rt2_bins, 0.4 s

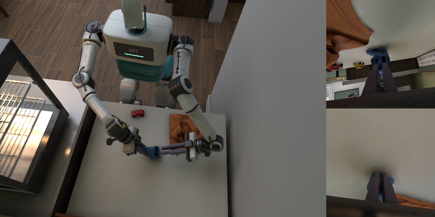R 561 162 762, 2 51 -86, -97 -19 -14, 8. L 544 246 803, 18 -88 -44, 98 18 3, 13. Base. Camera 888 299 1829, -49 -9 -87, -21 98 1

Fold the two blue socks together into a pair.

0 128 127 130 128 128 128 246 128 128 129 128 131 131 229 128 128 128
